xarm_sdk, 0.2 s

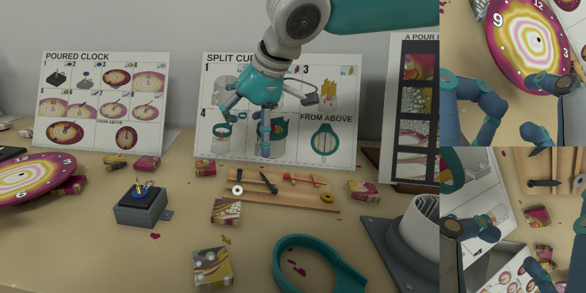R 477 -327 1000, 49 -6 -87, 16 99 2, 36, tips 0 -25 111, 92 0 112, 0 25 111, -92 0 112. L 575 147 925, 70 -30 -64, 59 -25 76, 29, tips 0 25 122, 19 0 91, 0 -17 123, -19 0 91. Base. Head -34 27. Camera 153 -51 1152, 74 -49 -45, -55 -83 0
right.set_servo_cartesian([477.3, -327.1, 999.6, 178.5, 29.4, 170.3])
right.set_gripper_position(245)
right.move_thumb(0.0, -24.8, 111.2)
right.move_index(92.0, 0.0, 112.2)
right.move_middle(0.0, 25.0, 110.8)
right.move_ring(-92.3, 0.0, 111.9)
left.set_servo_cartesian([574.8, 147.2, 924.8, 130.1, 0.3, 66.9])
left.set_gripper_position(193)
left.move_thumb(0.0, 25.5, 121.6)
left.move_index(19.4, 0.0, 91.2)
left.move_middle(0.0, -16.6, 123.3)
left.move_ring(-19.4, 0.0, 91.2)
base.move(0.0, 0.0, 0.0)
head.move(-33.5, 27.0)

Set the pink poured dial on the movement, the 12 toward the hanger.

right.set_servo_cartesian([477.3, -327.1, 999.7, 178.5, 29.5, 170.3])
right.set_gripper_position(243)
right.move_index(95.9, 0.0, 108.3)
right.move_middle(0.0, 24.2, 110.7)
right.move_ring(-95.2, 0.0, 109.1)
left.set_servo_cartesian([579.6, 140.9, 898.4, 130.2, 0.3, 67.4])
left.set_gripper_position(191)
left.move_thumb(0.0, 25.4, 121.6)
left.move_index(19.9, 0.0, 91.4)
left.move_middle(0.0, -16.0, 123.0)
left.move_ring(-19.9, 0.0, 91.4)
